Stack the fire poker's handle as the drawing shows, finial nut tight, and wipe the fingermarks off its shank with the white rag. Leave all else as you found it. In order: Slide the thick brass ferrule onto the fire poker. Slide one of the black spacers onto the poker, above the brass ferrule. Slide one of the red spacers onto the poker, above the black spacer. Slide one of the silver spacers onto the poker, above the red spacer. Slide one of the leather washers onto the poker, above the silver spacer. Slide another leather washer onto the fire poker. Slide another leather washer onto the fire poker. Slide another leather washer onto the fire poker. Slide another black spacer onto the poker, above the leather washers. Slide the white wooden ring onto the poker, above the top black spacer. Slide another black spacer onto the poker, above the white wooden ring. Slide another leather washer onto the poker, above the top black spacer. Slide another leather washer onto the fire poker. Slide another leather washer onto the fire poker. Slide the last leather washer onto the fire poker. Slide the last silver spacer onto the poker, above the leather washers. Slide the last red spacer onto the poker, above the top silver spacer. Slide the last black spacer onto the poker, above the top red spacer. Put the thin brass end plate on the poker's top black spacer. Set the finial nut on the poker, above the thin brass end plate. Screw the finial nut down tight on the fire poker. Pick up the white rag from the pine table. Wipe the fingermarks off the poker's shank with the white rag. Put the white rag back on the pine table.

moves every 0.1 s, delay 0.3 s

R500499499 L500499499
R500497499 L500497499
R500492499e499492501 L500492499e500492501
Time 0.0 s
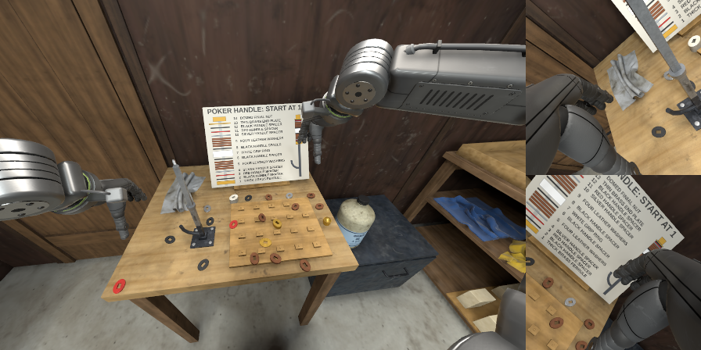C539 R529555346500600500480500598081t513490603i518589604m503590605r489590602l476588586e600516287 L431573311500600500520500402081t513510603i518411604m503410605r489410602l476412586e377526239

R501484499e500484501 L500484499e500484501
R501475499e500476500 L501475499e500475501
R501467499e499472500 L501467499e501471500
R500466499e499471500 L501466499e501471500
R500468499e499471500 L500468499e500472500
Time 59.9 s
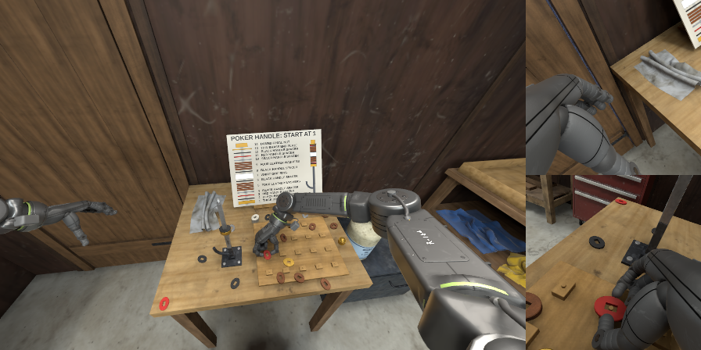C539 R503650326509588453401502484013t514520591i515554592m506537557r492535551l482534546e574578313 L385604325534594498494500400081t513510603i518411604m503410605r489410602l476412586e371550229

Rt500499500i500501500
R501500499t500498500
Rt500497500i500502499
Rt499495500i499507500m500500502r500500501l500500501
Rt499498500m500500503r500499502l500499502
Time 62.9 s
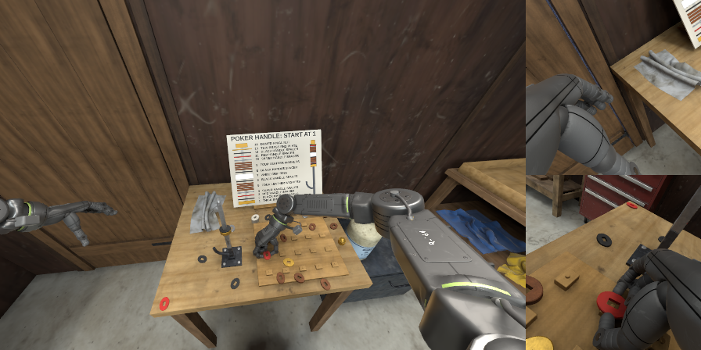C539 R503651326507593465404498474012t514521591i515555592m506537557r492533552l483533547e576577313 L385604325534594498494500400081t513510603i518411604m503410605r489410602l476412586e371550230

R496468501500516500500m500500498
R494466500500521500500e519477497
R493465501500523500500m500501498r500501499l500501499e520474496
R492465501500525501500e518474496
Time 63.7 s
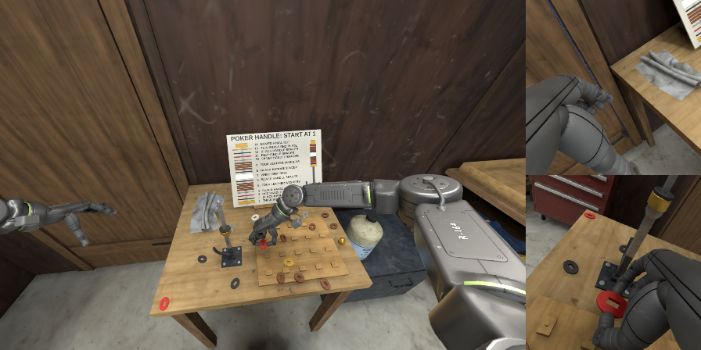C539 R499633327496593465400498507012t515522591i515556592m506538553r492534548l482534544e585566312 L385604325534594498494500400081t513510603i518411604m503410605r489410602l476412586e370550230

R492465500500525501500
R492465499500525500500
R492465499500525500500r500501499e496456497
R492465499499525500500e498468496
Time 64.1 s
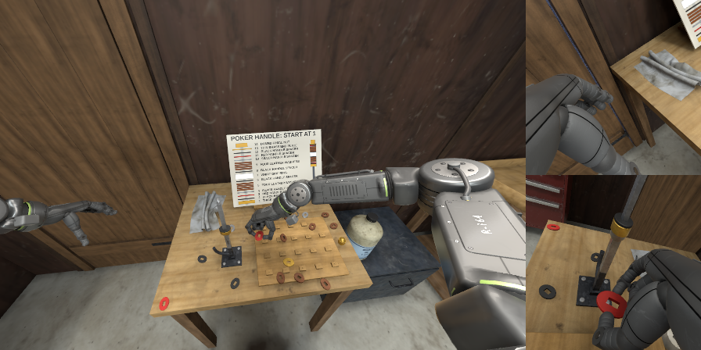C539 R496622328486593467406498534012t515522591i515555592m506538552r491535548l482535543e589556310 L385604325534594498494500400081t513510603i518411604m503410605r489410602l476412586e370550230

R492465499499526501500e503482495
R492465500499526501500
R491465500500526501500
R491465501501526501500
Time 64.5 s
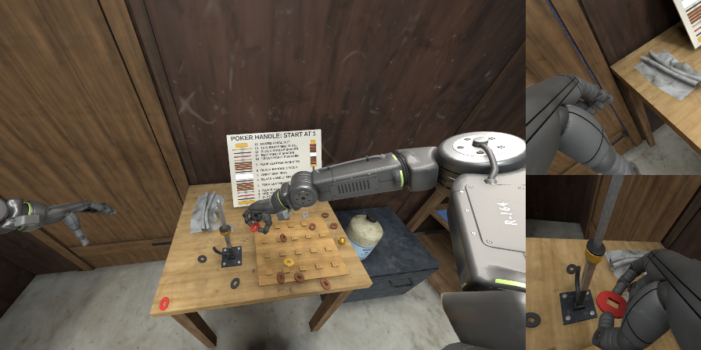C539 R493611328478593472419498558012t515522591i515555592m506538552r491536547l482535543e589542309 L385604325534594498494500400081t513510603i518411604m503410605r489410602l476412586e371550230

R491465501501526501500
R491464500500526501500
R491465500500526500500
R491465500500526500500e481479504
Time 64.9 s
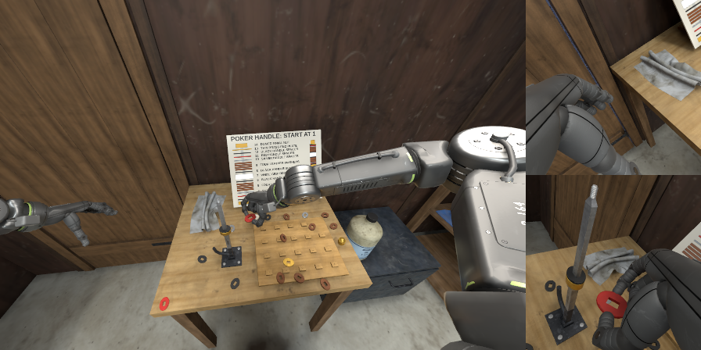C539 R490600328471593479439498579012t515522591i515555592m506538552r491536547l482535543e590540308 L385604325534594498494500400081t513510603i518411604m503410605r489410602l476412586e370550230

R490466499500525500500e477476504
R489468499500524500500e474475504
R487473498500521500500e471473503
R484479498500516500500e469476503
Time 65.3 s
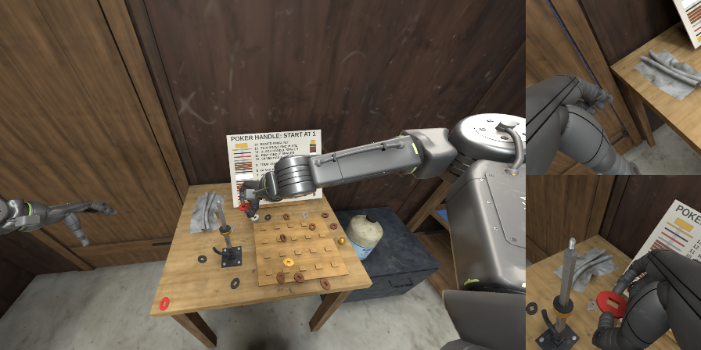C539 R487589329466593488464498593012t515522591i515555592m506538552r491536547l482535543e586535309 L385604325534594498494500400081t513510603i518411604m503410605r489410602l476412586e370550230

R484486498501511500500e472482503
R485493498e477490504
R490497498
R495499498
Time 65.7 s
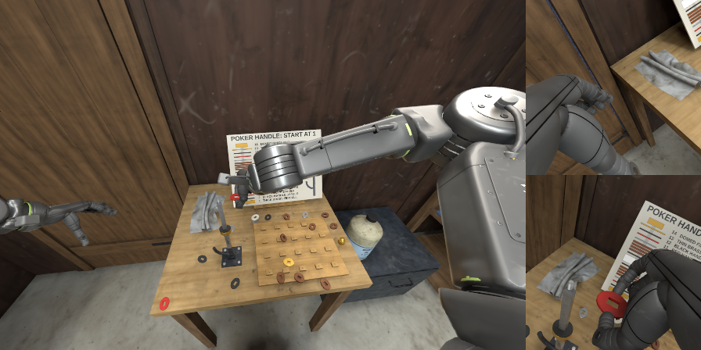C539 R482581329464593496485499599012t515522591i515555592m506538552r491536547l482535543e578527310 L385604325534594498494500400081t513510603i518411604m503410605r489410602l476412586e371550230

hold
hold
hold
R499499499
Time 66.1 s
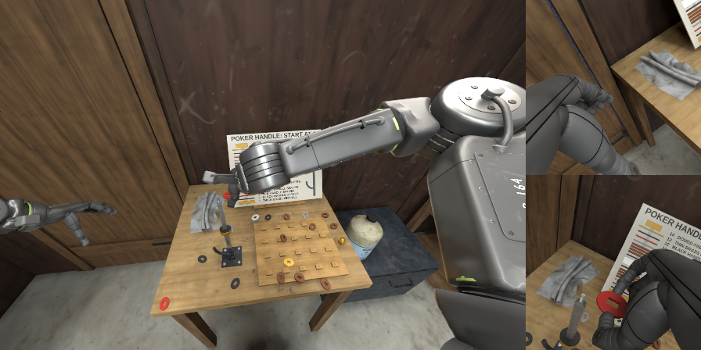C539 R479580329464593498489498599012t515522591i515555592m506538552r491536547l482535543e572524311 L386604325534594498494500400081t513510603i518411604m503410605r489410602l476412586e371550230

R497500499
R493500498
R489500498500499500500
R486500497501498500500t499504498r500501500
R485501497501497500500
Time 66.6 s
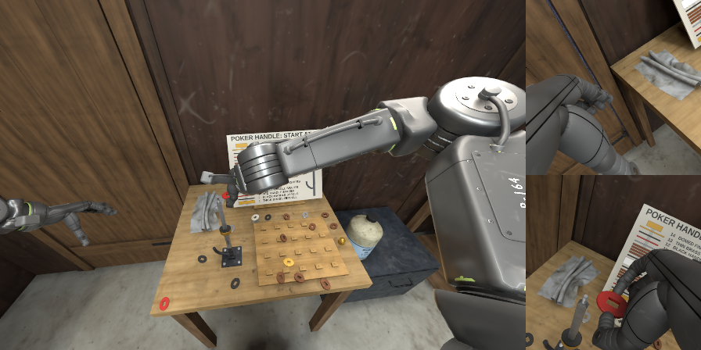C539 R478580329464593498488498599012t515522591i515555592m506538552r491536547l482535543e571524311 L385604325534594498494500400081t513510603i518411604m503410605r489410602l476412586e371550230

R487502497
R491503498
R495505499
R499508499
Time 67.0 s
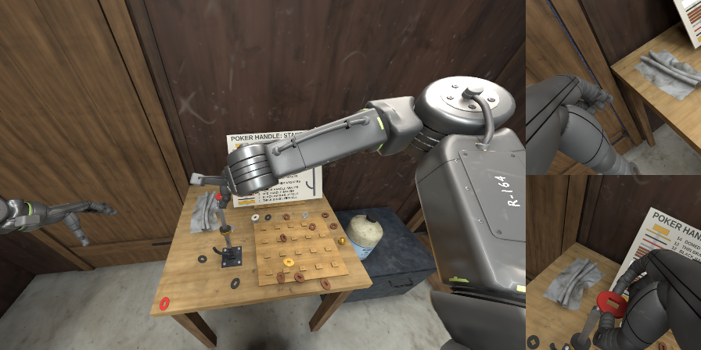C539 R473580328465593498486497599012t514522590i515555592m506538552r492536547l482535543e567524312 L385604325534594498494500400081t513510603i518411604m503410605r489410602l476412586e371550230

R501510499
R501512499
R501516499e496506503
R501520499
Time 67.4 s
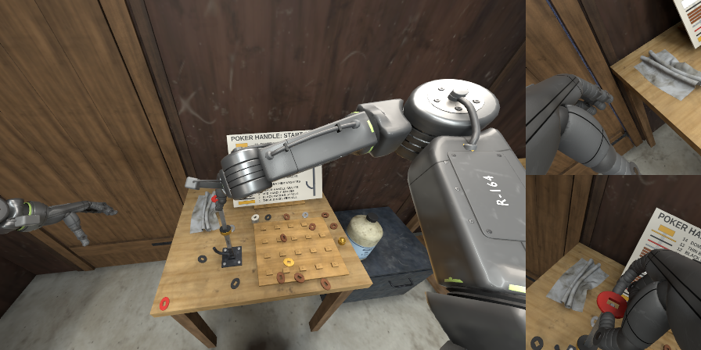C539 R471582328464593498486497599012t514522590i515555592m506538552r492536547l482535543e564525313 L386604325534594498494500400081t513510603i518411604m503410605r489410602l476412586e371550230

R502526499500500501500
R502531499500500503500
R502537499499499505500
R502541499499499506500e501532509
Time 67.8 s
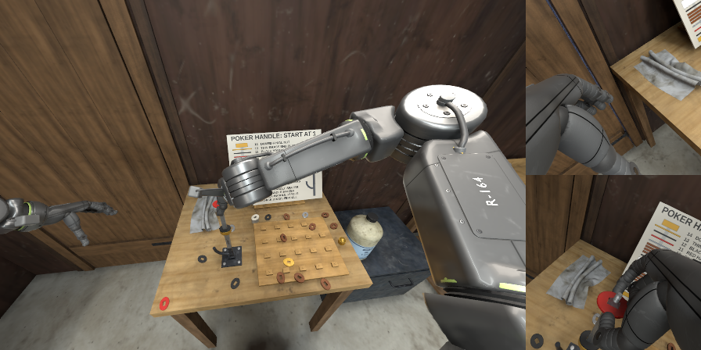C539 R471588328464593498486497599012t514522590i515555592m506538552r492536547l482535543e563527314 L386604325534594498494500400081t513510603i518411604m503410605r489410602l476412586e371550230

R502542499e499531508
R502540498500500503500e497529507
R501534498e497525506
R501526498e496520504
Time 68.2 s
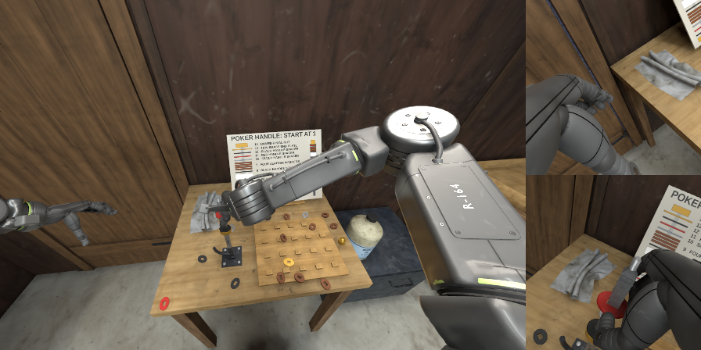C539 R471599328460592497485497599012t514522590i515555592m506538552r492536547l482535543e563535317 L386604325534594498494500400081t513510603i518411604m503410605r489410602l476412586e371550230

R501517499e496513502
R502510499
hold
hold
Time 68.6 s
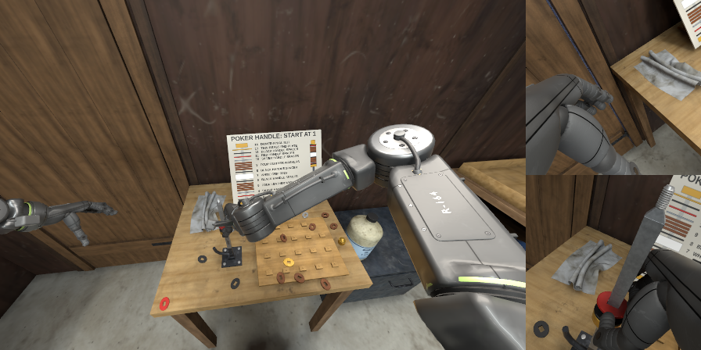C539 R471610328458591497485497599012t514522590i515555592m506538552r492536547l482535543e563543319 L385604325534594498494500400081t513510603i518411604m503410605r489410602l476412586e371550230

hold
hold
Rt500502500i501496499
R502500500t500499500i500499500
Ri500501500
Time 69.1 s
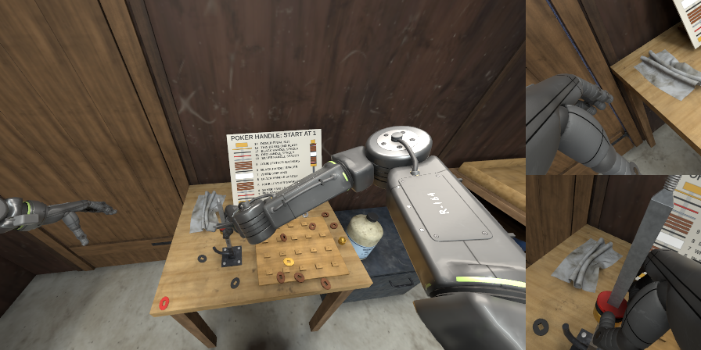C539 R471611328458591497485497599012t514522590i515556592m506538552r492536547l482535543e562544319 L385603325534594498494500400081t513510603i518411604m503410605r489410602l476412586e371550230

R503500500t499498500i499501500
Rt499497500i500502499
R504500500t499497500i500502499
R508498500t499492500i499509499m500499504r500498502l500500502
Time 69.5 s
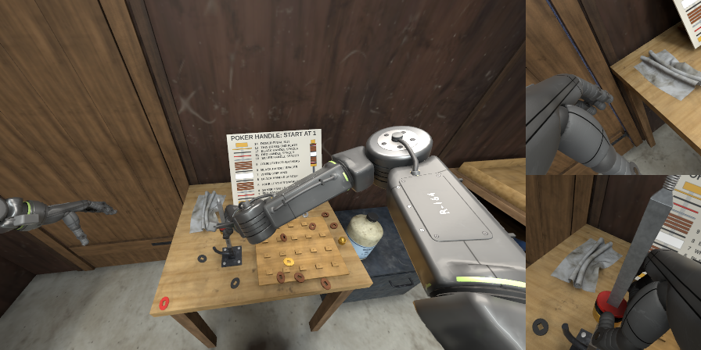C539 R471611328458591497485497599013t515521590i515557592m506538552r492536547l482535543e563544319 L385603325534594498494500400081t513510603i518411604m503410605r489410602l476412586e371550230

R514497501t499489503i498513502m500500505r500499503l500499503
R524494505500499500500t499485509i499514507m500500505r500498506l500499505
R533492509499497499500t499490507m500500505r500500504e536490490
R543488516499493499500i500506505m500499504r500500502e547484483
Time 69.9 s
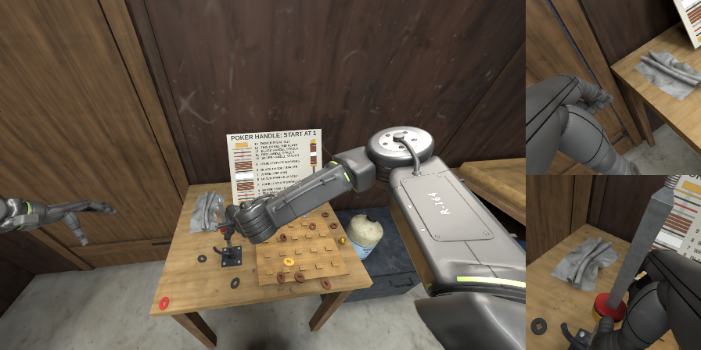C539 R472611328458591497485497599020t514517590i514561591m506537553r492536547l482535543e564544319 L386603325534594498494500400081t513510603i518411604m503410605r489410602l476412586e371550230

R549485521498490498500t500498501m500499504r500500502l500500501
R554483526497487497500t500499501l500500501
R556480530497485496500e553484469
R557479532497484496500r500500501e551492468
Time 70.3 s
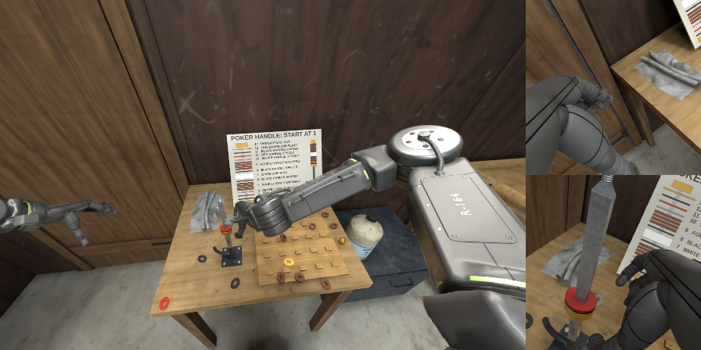C539 R481610331459591495482498598040t512503598i513575599m506537560r492535553l482534548e574542316 L386604325534594498494500400081t513510603i518411604m503410605r489410602l476412586e371550230

R557479533497484497500r500500501l501500501e546504470
R557484532497483497500e536509475
R555492531497483497500
R553505530497482497500l500499501
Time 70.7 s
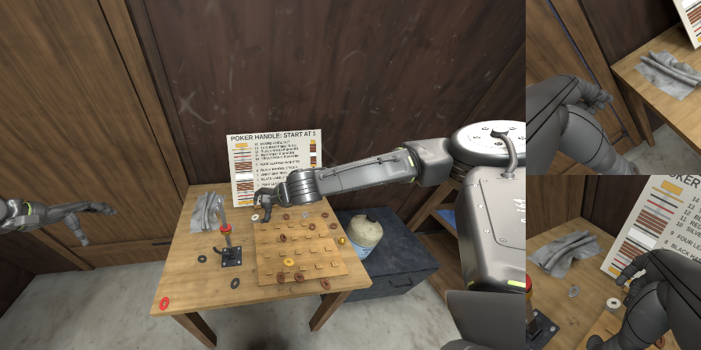C539 R499604340465592486467502595042t513502599i513577600m506536562r492534554l481534549e591537307 L385604325534594498494500400081t513510603i518411604m503410605r489410602l476412586e370550230

R550518528497482496500
R548530527497482496500
R546538526497482496500
R545543525498483496500
